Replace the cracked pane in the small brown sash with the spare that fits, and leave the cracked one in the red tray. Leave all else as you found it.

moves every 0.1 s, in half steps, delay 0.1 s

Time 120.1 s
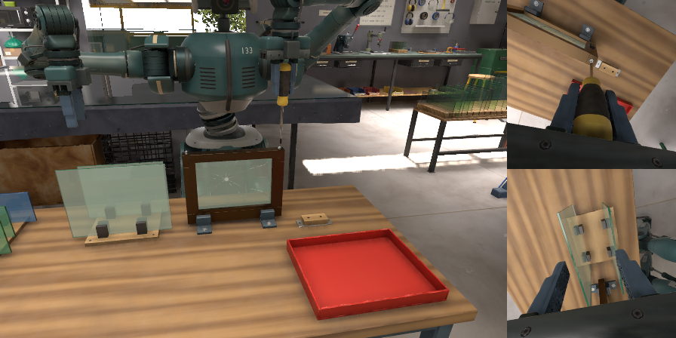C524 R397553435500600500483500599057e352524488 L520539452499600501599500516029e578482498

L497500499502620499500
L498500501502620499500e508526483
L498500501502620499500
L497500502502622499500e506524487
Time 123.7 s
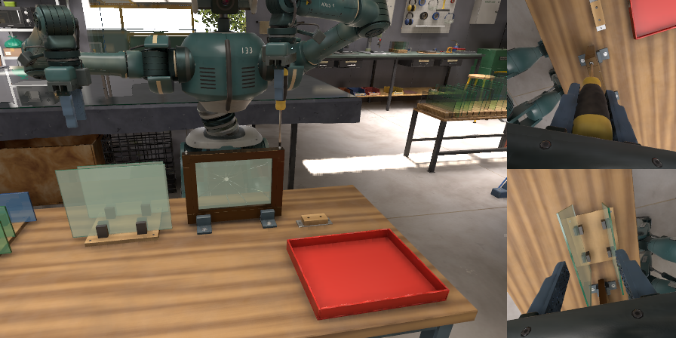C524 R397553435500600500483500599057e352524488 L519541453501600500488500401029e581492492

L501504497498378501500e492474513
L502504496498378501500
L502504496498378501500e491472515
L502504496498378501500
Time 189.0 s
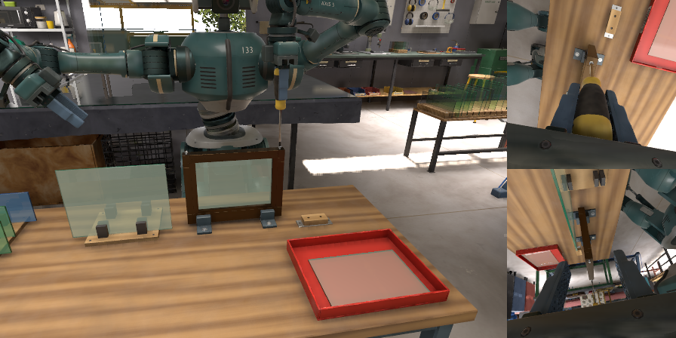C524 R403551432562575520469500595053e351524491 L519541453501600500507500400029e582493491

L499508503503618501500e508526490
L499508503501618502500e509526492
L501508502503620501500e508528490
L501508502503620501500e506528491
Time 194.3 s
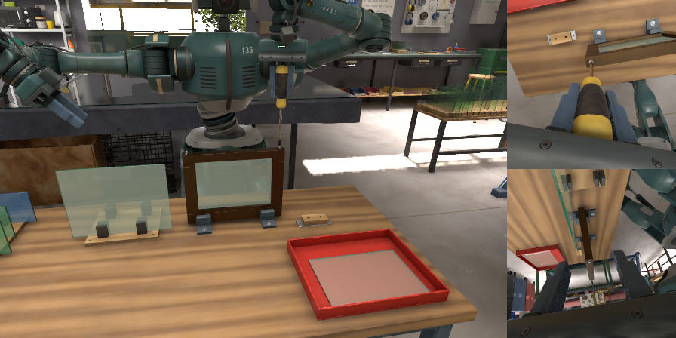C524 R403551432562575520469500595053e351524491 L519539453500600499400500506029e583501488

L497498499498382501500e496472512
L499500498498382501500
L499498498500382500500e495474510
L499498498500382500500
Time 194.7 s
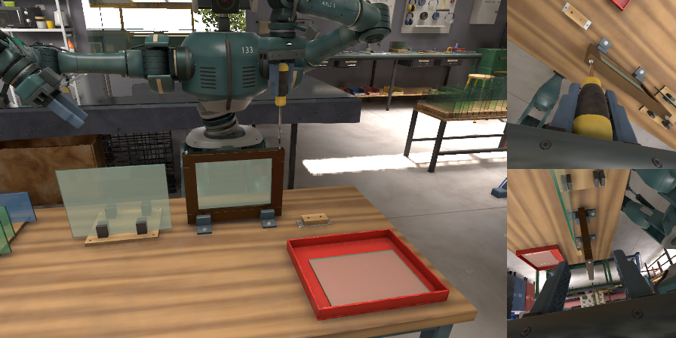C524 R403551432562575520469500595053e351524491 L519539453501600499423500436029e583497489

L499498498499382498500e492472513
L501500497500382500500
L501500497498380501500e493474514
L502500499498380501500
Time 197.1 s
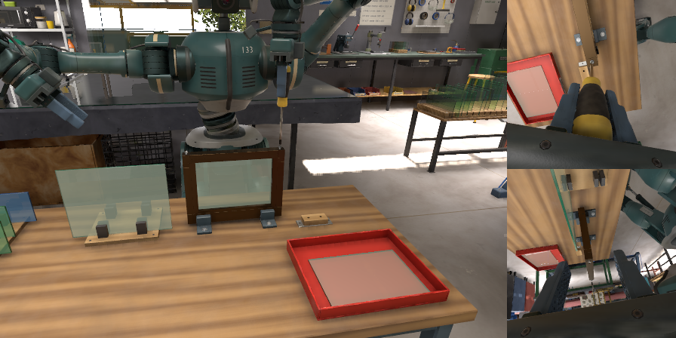C524 R403551432562575520469500595053e351524491 L520540453499600500528500596029e575474503

L500514500500548500500
L499506498500590500500
L501506497503612501500e519534478
L499506498503618501500
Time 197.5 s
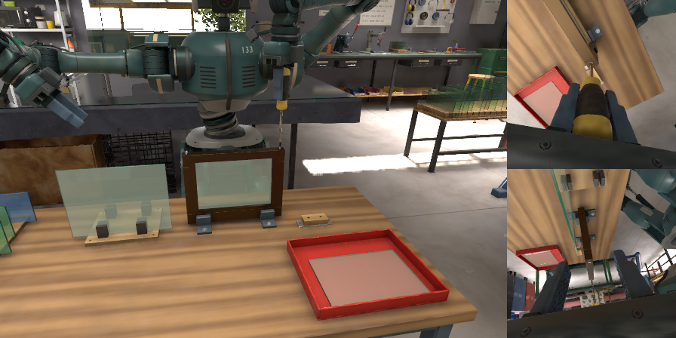C524 R403551432562576520469500595053e351524491 L519541453499600500566501575029e577478501

L499506498502618499500
L497506499500618500500e511532481
L497506499503618501500
L497506499503620501500e508528483
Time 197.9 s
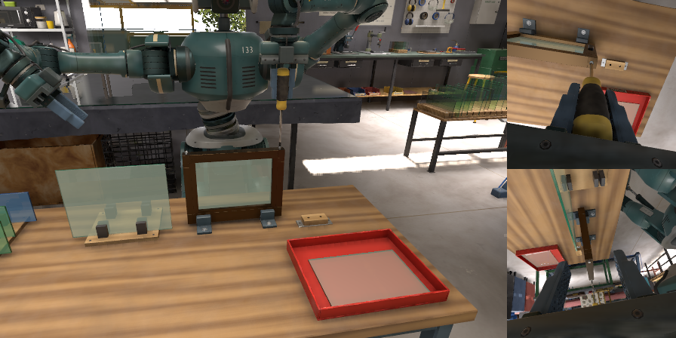C524 R403551432562576520469500595053e351524491 L519541452500600501599500488029e580486495

L498506501503618501500
L498506501501618502500
L498506504503618501500e507526486
L497506502503618501500
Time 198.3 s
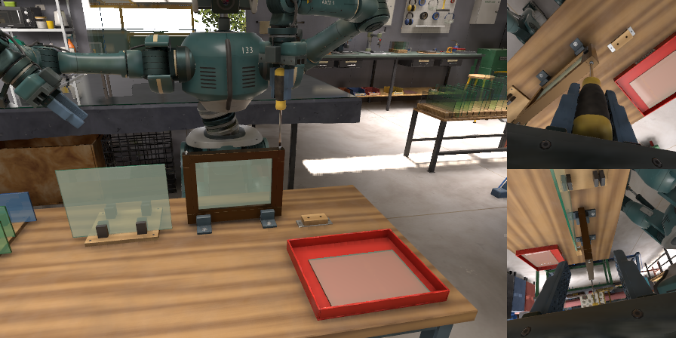C524 R403551432562575520469500595053e351524491 L519541452501600501565500424029e581490493

L498506504503618501500
L499506503503618501500e507526488
L499506503503620501500
L499506503503620501500
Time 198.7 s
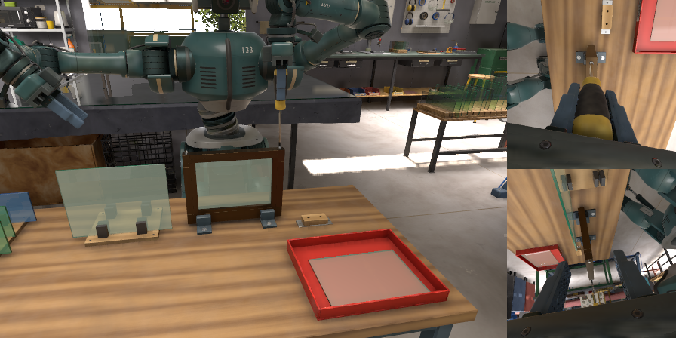C524 R403551432562576520469500595053e351524491 L519541453502600500485500401029e582495490

L499506503503618501500e506526491
L502506503503618501500
L502506503503618501500e507526493
L501506502503618501500
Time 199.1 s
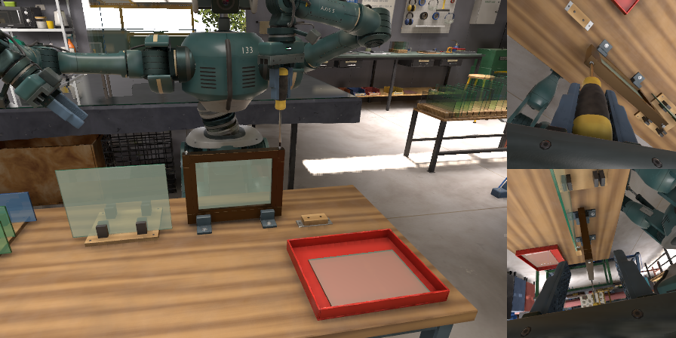C524 R403551432562575520469500595053e351524491 L519541453501600498415500447029e583500488

L501506502503618501500e501524490
L501506502503612501500
L501498502503572501500e502506499
L499490503503520501500e497480507
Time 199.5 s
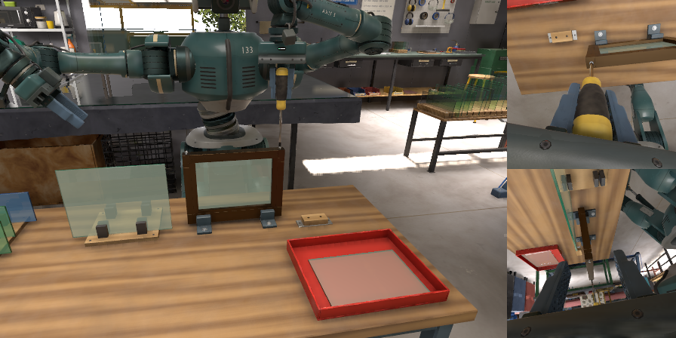C524 R403551432562575520469500595053e351524491 L519541453500600498404501526029e584505486

L498484501501458502500e497464514
L498484501500410500500e494464513
L499490498500388500500e493468512
L499496498498384501500e493472512
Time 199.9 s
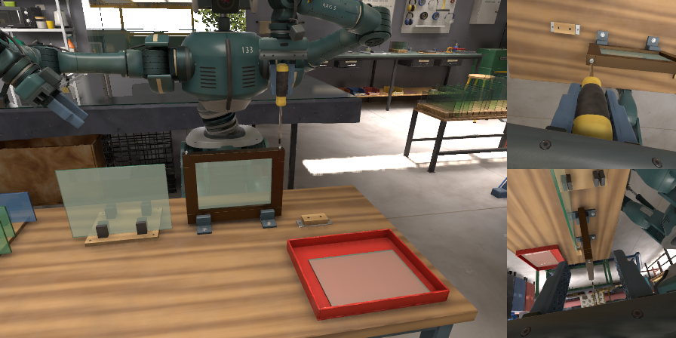C524 R403551432562575520469500595053e351524491 L519539453500600499403500475029e583498489

L497498499497382499500
L497500499499382498500e492474510
L499500498500382500500
L501500497498382501500e494474513
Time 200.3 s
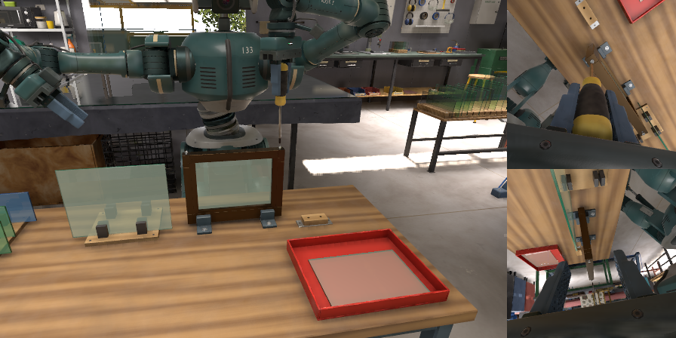C524 R403551432562575520469500595053e351524491 L519539453501600500456501410029e582493491

L502498499498382501500
L500498500500382500500e493472514
L501500497500384500500
L501500497498384501500
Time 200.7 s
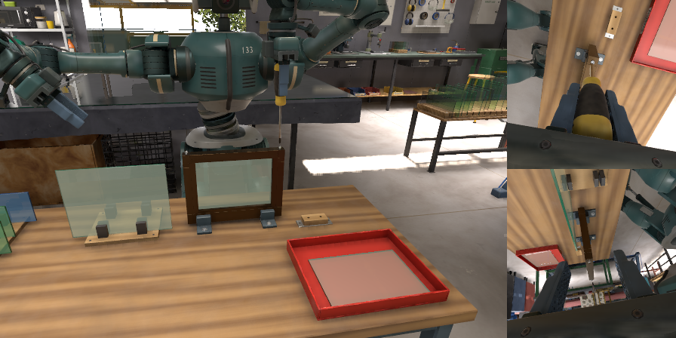C524 R403551432562575520469500595053e351524491 L519539453501600501540501408029e580487494

L502500499498382501500
L502500499498382501500
L502498499498382501500e490474518
L502498499500382500500
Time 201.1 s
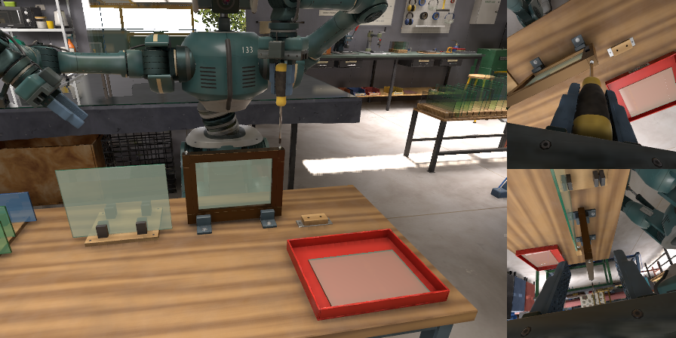C524 R403551432562575520469500595053e351524491 L519539452500600501592501460029e579484496

L501498502500382500500e488468522
L503500501498384501500
L503500501498384501500e486468526
L501500502498382501500
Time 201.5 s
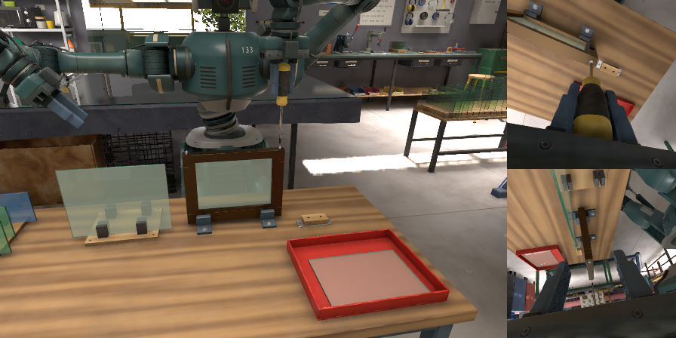C524 R403551432562576520469500595053e351524491 L520539453499600501585500553029e576476502

L501498502498382501500
L501498502498390501500e498492508
L500500500500430500500
L500500500
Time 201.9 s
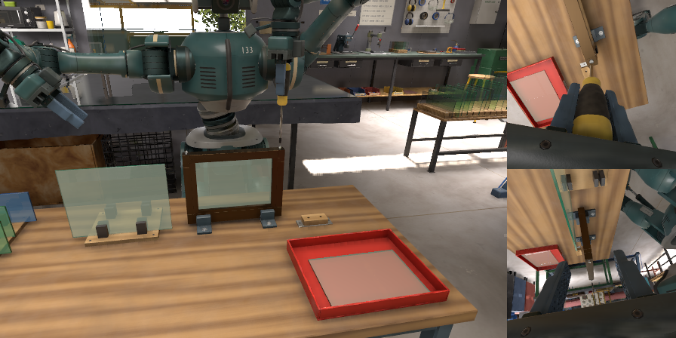C524 R403551432562576520469500595053e351524491 L520539453499600500528500596029e574474504

L500500500500496500500
L500498500
L500502500
L500514500500504500500
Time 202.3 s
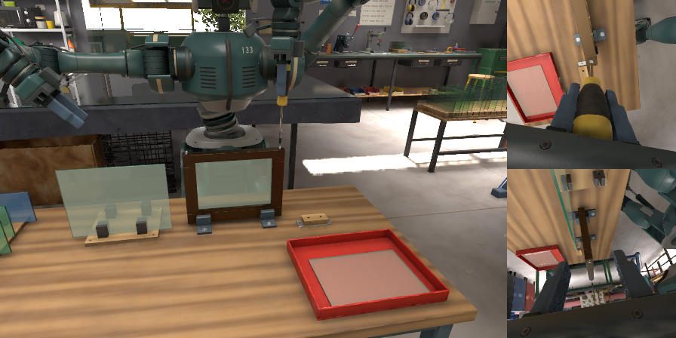C524 R403551432562576520469500595053e351524491 L520539453499600500526500596029e574474504

L500524500500516500500
L499518498500554500500
L499508498500594500500
L499506498501612502500e519534478
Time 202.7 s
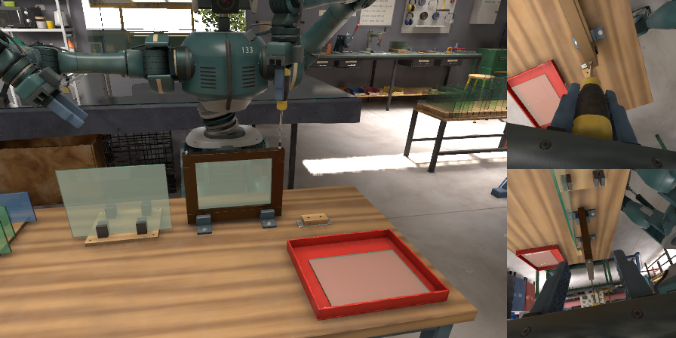C524 R403551432562575520469500595053e351524491 L519542453499600500551501586029e576476502

L499506498503616501500
L497506499502618499500
L497506499501618502500e513532480
L498506501501618502500
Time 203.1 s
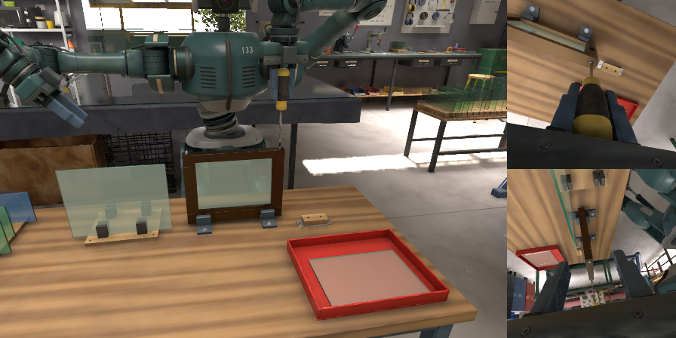C524 R403551432562575520469500595053e351524491 L519541453500600501598500519029e579483497

L498506501503618501500
L498506501503618501500e508528483
L498506501503618501500
L497506502503618501500
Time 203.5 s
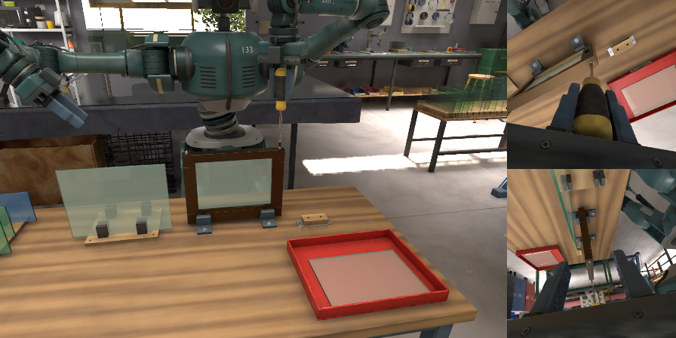C524 R403551432562575520469500595053e351524491 L519541452500600501579500438029e581488494

L498506504503618501500e506528487
L499506503503618501500
L499506503503618501500e507526488
L499506503503616501500
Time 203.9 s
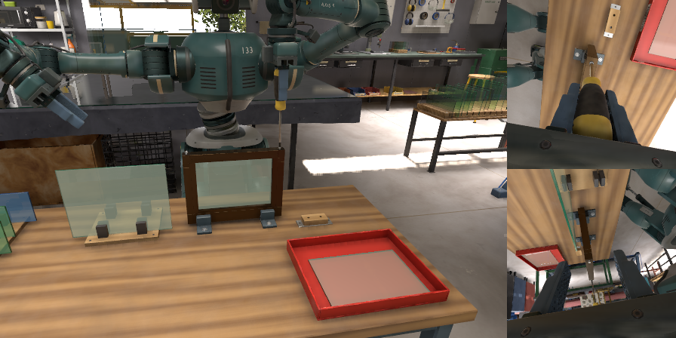C524 R403551432562575520469500595053e351524491 L519541453501600500495500400029e582495490

L499506503503618501500e505524490
L499506503503618501500
L499506503503618501500
L500506504503618501500e506526491
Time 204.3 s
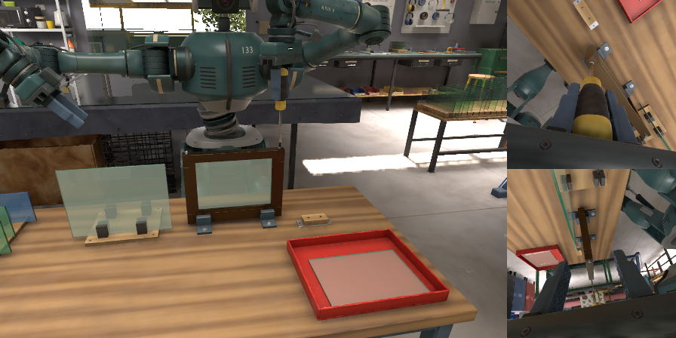C524 R403551432562575520469500595053e351524491 L519541453501600499421500438029e583500488

L501506502503618501500
L501506502503618501500e506524494
L501506502503610501500
L501498502503570501500e502506499
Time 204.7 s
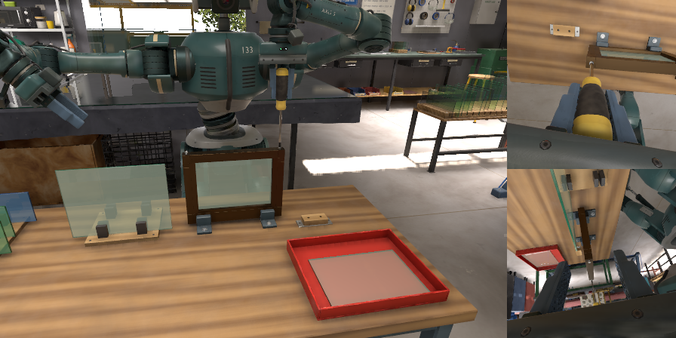C524 R403552432562575520469500595053e351525491 L519541453500600498401501517029e584505487

L499490503501520502500e500482507
L498484501501458502500e497464514
L498484501500410500500e494464513
L499490498500388500500e493470512
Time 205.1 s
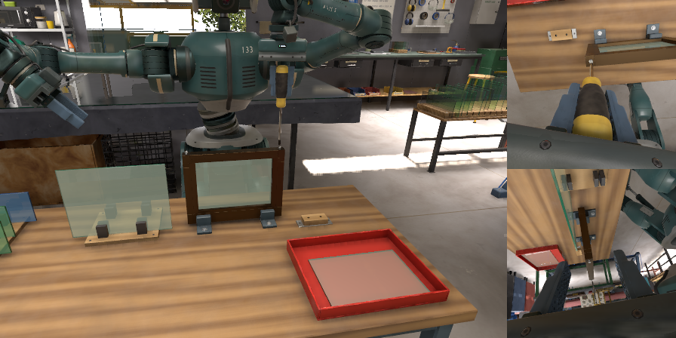C524 R403551432562576520469500595053e351524491 L519539453500600499400500506029e584501488

L499496498500384500500e496474512
L499500498500384500500
L497500499498384501500e493474512
L499500498500382500500
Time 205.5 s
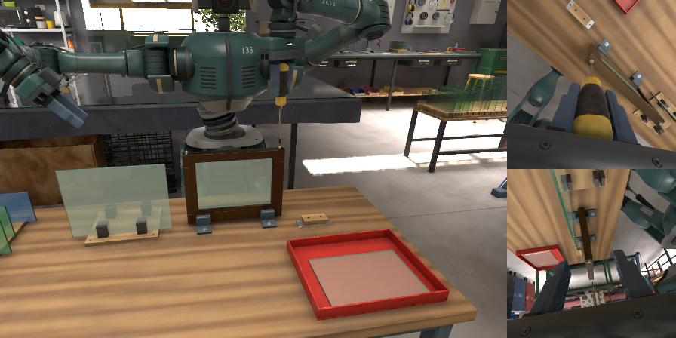C524 R403551432562575520469500595053e351524491 L519539453501600500429500429029e582495490

L499498498500382500500e492472513
L499498498500384500500
L501498497498384501500e494472516
L502500499498382501500
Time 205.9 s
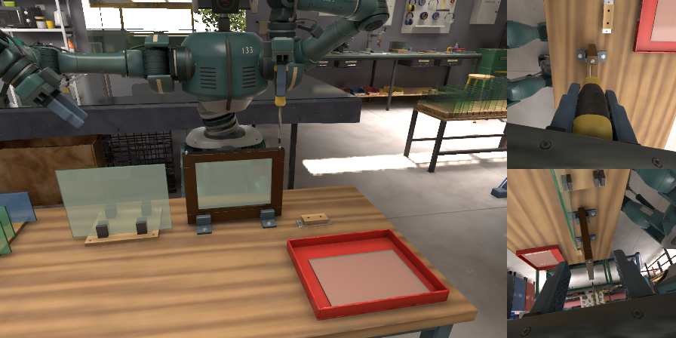C524 R403551432562575520469500595053e351524491 L519539453501600501507501400029e581490493

L502500499500382500500
L502500499500384500500
L502498499500384500500
L502498499498384501500e492474517
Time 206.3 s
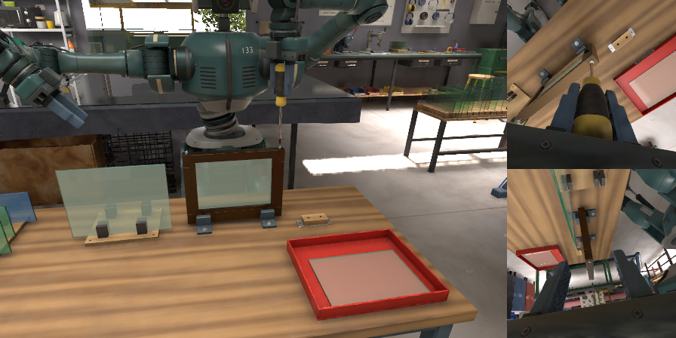C524 R403551432562575520469500595053e351524491 L519539453500600502586501449029e579484496

L502498499498382501500
L501500502498382501500e488470522
L503500501500384500500
L503498501500384500500e482468524
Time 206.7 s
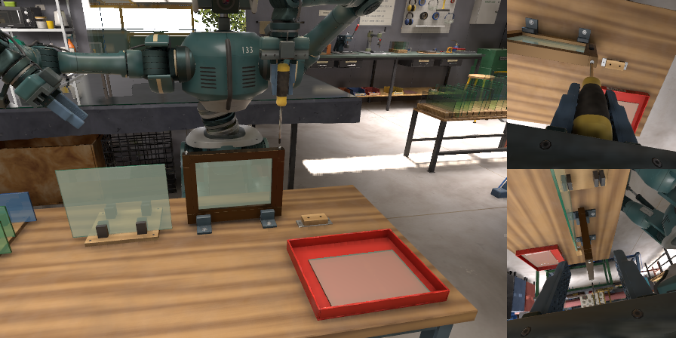C524 R403552432562575520469500595053e351524491 L519539453499600501598501522029e578480499

L503498501498384501500
L501500502498382501500e491482515
L501500502499390503500e499494506
L500500500501430502500
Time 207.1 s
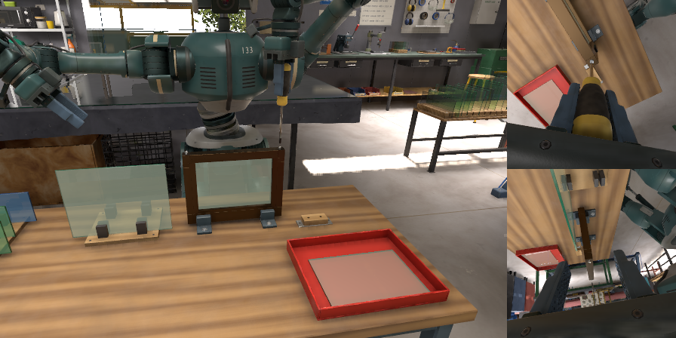C524 R403551432562575520469500595053e351524491 L520539453498600500548501588029e575474504

L500498500500474500500
hold
L500500500
L500502500
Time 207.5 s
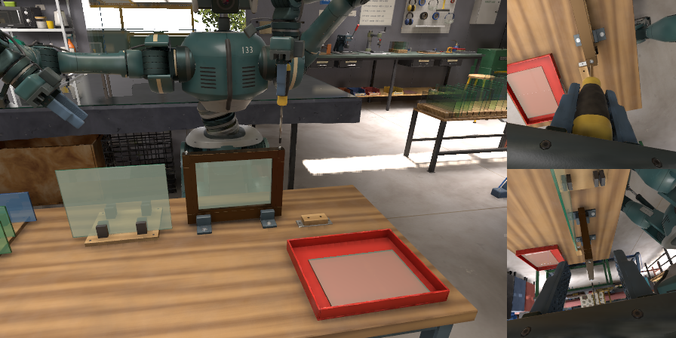C524 R403551432562575520469500595053e351524491 L520539453498600500529500596029e574474504

L500514500500500500500
L500526500500508500500
L500520500500548500500
L499508498500590500500
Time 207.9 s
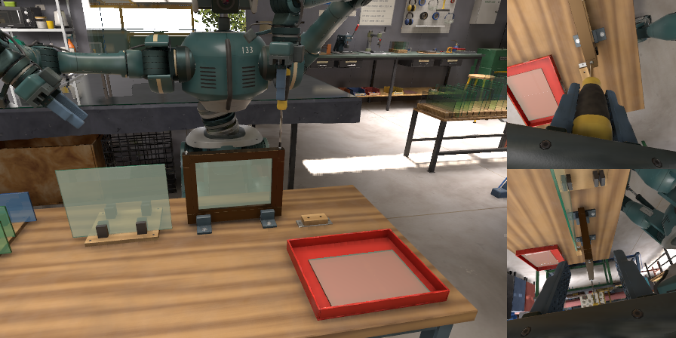C524 R403551432562575520469500595053e351524491 L520542453499600500542501591029e576476502

L499506498502612499500e519534478
L499506498502616499500
L499506498502618499500e515532479
L499506498503618501500
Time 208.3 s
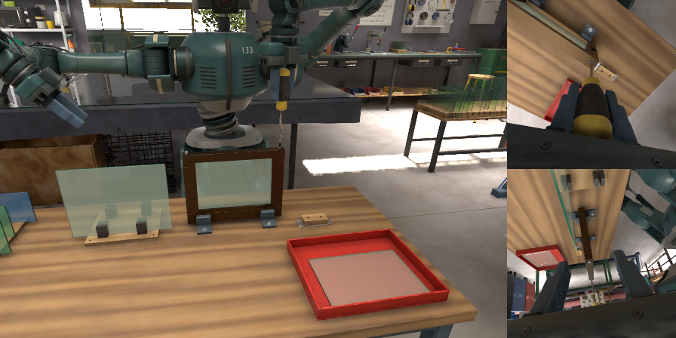C524 R403551432562575520469500595053e351524491 L519542453499600500591500541029e578481499

L499506498503618501500e511530481
L498506501500618500500
L498506501500618500500e509528485
L498506501503618501500
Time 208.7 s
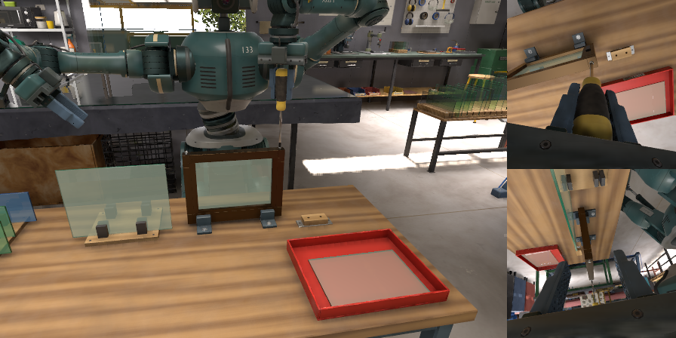C524 R403551432562576520469500595053e351524491 L519542453500600500586500448029e581488494

L498506501503618501500e506528484
L498508501503618501500
L499508503503618501500e506526487
L499508503503620501500e507526488
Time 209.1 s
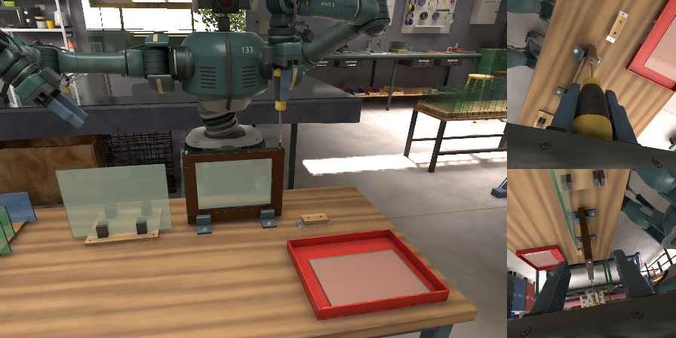C524 R403551432562575520469500595053e351524491 L519542453501600500517500401029e582493491

L499508503503620501500e507528488
L499508503503618501500e507528488
L499508503503618501500e505526490
L499508503503618501500e506526491
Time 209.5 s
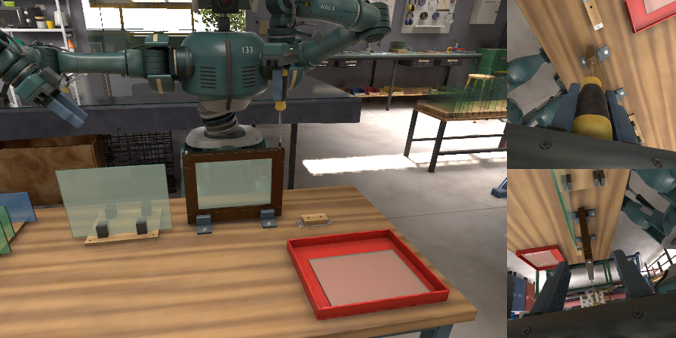C524 R403551432562575520469500595053e351524491 L519542453501600499437500423029e583498489

L501508502503618501500e506528491
L501508502503618501500e506528491
L501508502503618501500e506530491
L501506502503610501500e505526492
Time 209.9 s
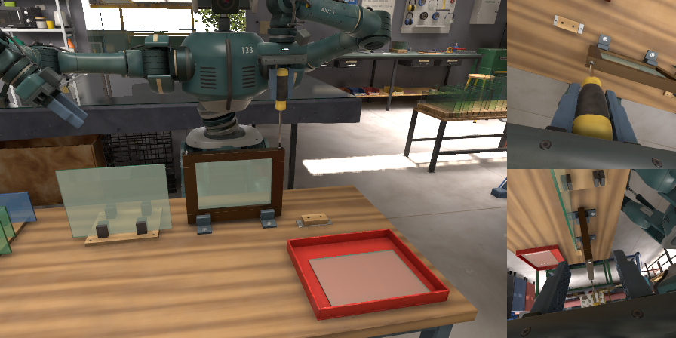C524 R403551432562575520469500595053e351524491 L519542453501600498401501486029e583502488

L501498502503572501500
L500490500501522502500
L498484501501458502500
L498484501500410500500e495474508
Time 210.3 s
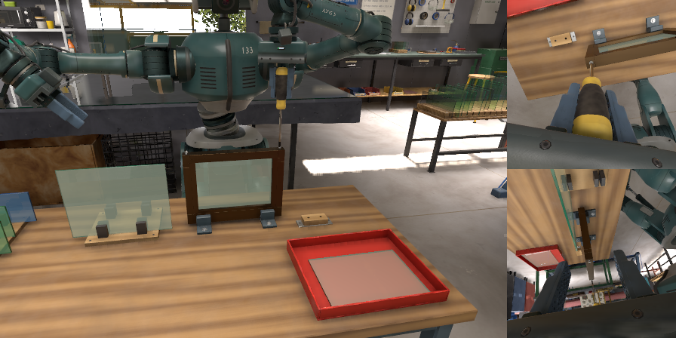C524 R403551432562575520469500595053e351525491 L519540453500600499401500515029e584504487

L498492501500388500500e495470510
L499498498498384501500e497474509
L499500498500382500500
L499498498500382500500e495474510
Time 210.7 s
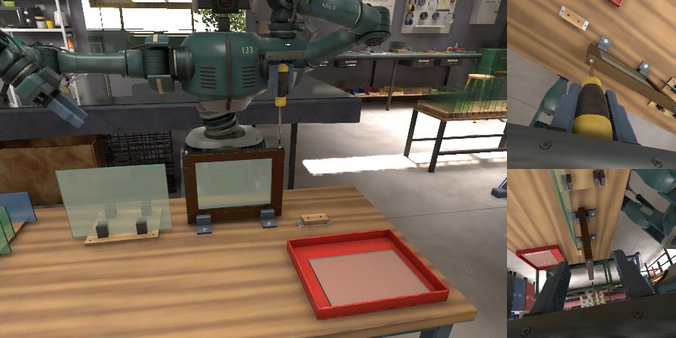C524 R403551432562575520469500595053e351524491 L519539453501600499422500437029e583498489

L499500498500384500500
L499498498498384501500
L500498500498384501500e494474513
L502500499500382500500
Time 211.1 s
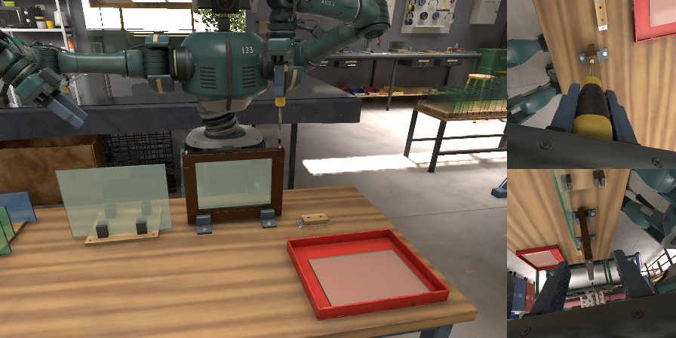C524 R403551432562575520469500595053e351524491 L519539453501600500486500401029e582495490

L501500497500382500500e493472514
L501500497498384501500
L502498499498384501500e495472518
L503498501498382501500
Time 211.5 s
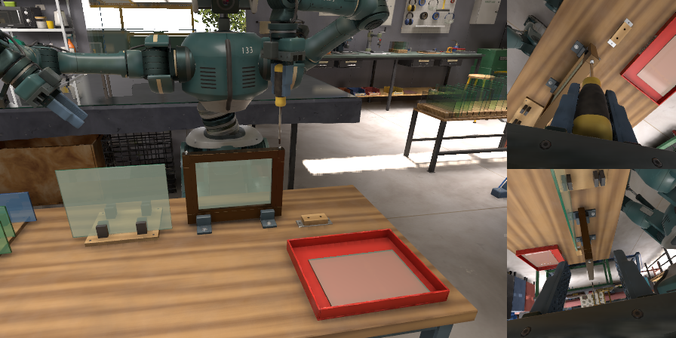C524 R403551432562575520469500595053e351524491 L519539453500600501565501424029e581489493

L502498499500382500500e492472517
L502500499500384500500
L500500500498384501500e490470521
L501500502498384501500
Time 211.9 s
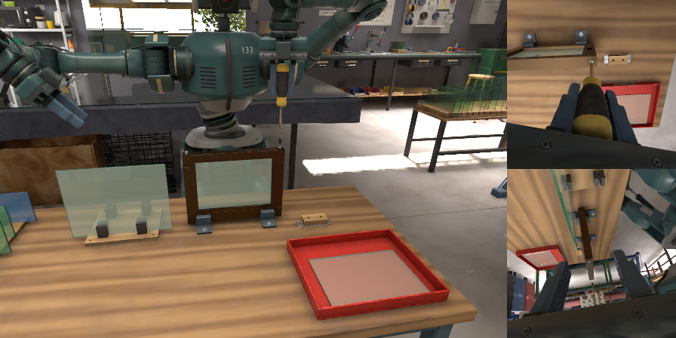C524 R403551432562575520469500595053e351524491 L519539452499600501599501511029e579482498

L501498502498382501500e486470523
L503498501499384503500
L501498502499384503500e482466524
L501500502500390500500
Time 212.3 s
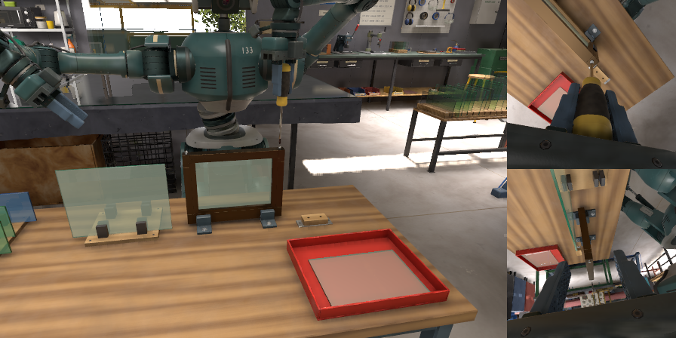C524 R403551432562575520469500595053e351524491 L519539453498600500557501582029e576475503

L500500500500430500500e491486508
L500500500500474500500
hold
hold
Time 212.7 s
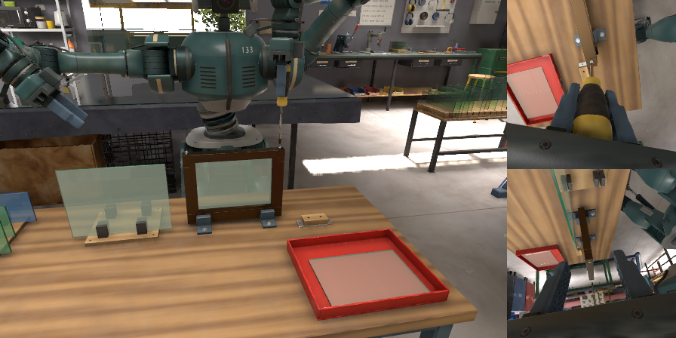C524 R403551432562576520469500595053e351524491 L520539453498600500528500596029e574473504

L500512500500502500500
L500526500500512500500
L500522500500552500500
L499508498500592500500
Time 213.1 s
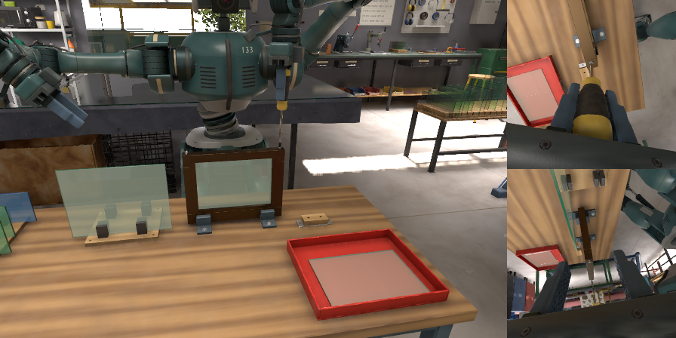C524 R403551432562575520469500595053e351524491 L519542453499600500543501590029e576476502

L499506498502612499500e519534478
L499506498502618499500
L499508498500620500500e514532481
L499508498503618501500e512530482
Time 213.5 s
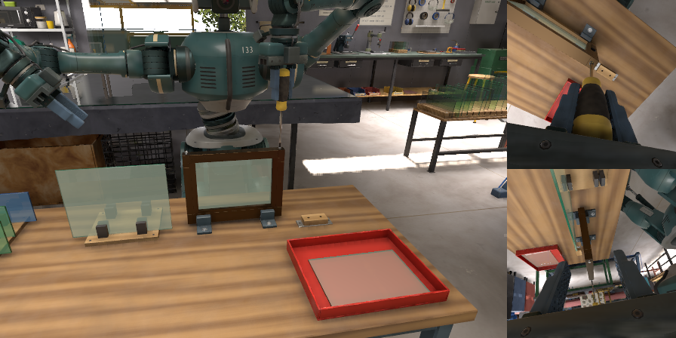C524 R403551432562575520469500595053e351524491 L519542453500600500592500539029e578481499

L499508498503618501500e511530481
L497508499502620499500e511532481
L498508501501620502500e510532482
L498508501503618501500e511530483
